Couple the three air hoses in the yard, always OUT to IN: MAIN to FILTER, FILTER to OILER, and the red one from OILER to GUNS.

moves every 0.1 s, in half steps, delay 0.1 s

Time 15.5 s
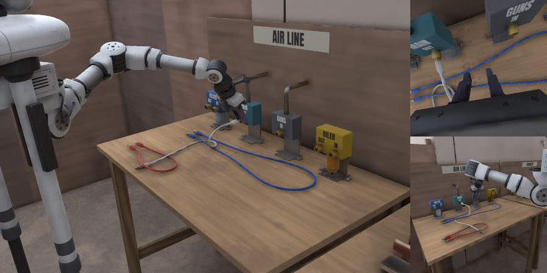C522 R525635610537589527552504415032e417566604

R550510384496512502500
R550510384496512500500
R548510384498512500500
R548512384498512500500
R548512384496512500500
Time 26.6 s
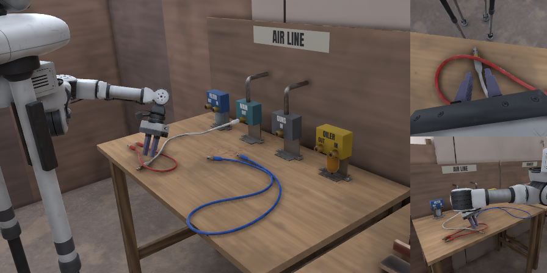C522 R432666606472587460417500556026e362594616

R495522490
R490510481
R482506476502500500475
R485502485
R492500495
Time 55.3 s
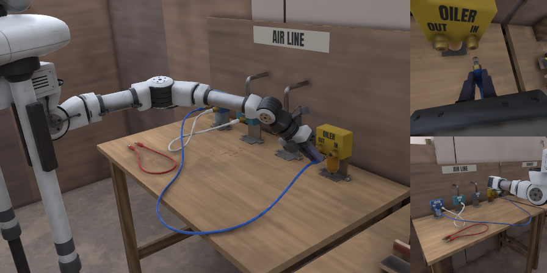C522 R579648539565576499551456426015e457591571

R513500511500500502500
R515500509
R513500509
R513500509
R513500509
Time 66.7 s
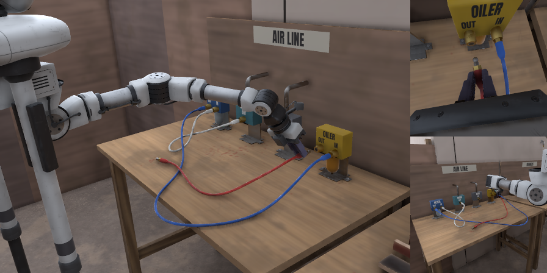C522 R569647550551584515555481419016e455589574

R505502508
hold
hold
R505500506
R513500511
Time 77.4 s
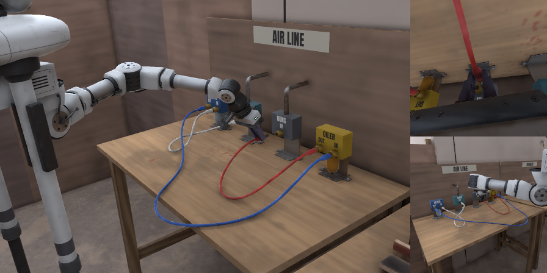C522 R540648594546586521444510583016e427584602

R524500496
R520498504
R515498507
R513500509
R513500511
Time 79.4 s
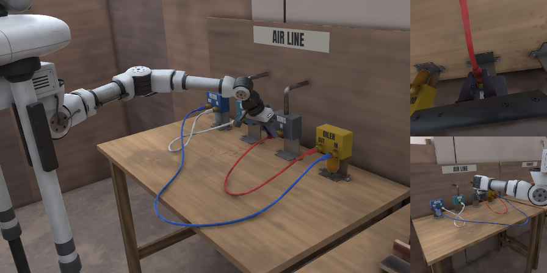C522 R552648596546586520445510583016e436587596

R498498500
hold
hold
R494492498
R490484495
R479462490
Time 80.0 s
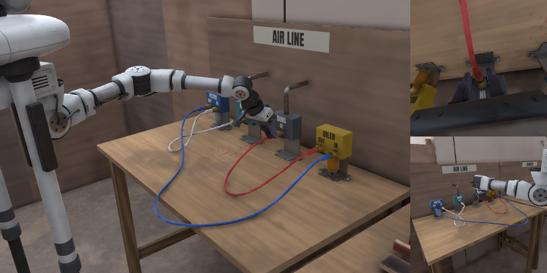C522 R552648596546586520445510583032e436586596

R465440483500500500540
R448424472500500500540
R437418463500500502540
R427418456500500502540e448448520
R426422450498500500539
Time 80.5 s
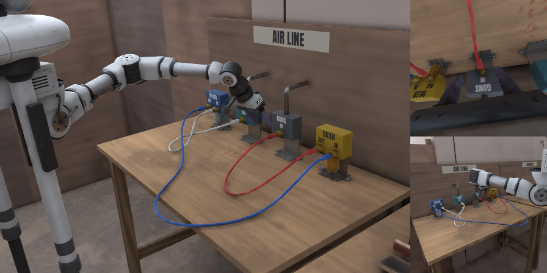C522 R542634591546586520445510583067e427575601

R430430452
R439440459
R456458470500500502500
R473474482e488494505
R489488491e498510506
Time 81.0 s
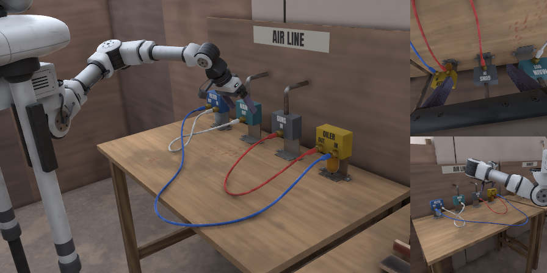C522 R524614579546586520445510583110e414563604

Re500506502
hold
hold
hold
hold
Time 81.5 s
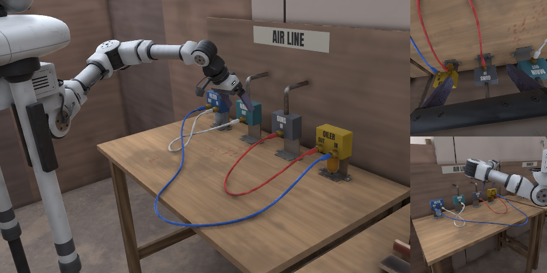C522 R522612578546587520445510583110e414564605

hold
hold
hold
hold
hold
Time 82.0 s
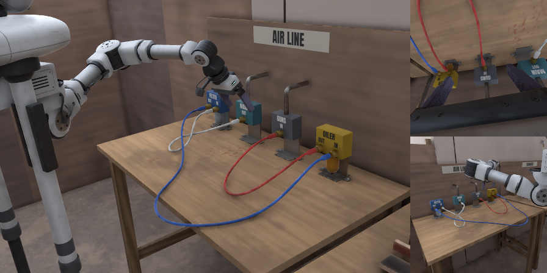C522 R522612578546587520445510583110e414564605

done
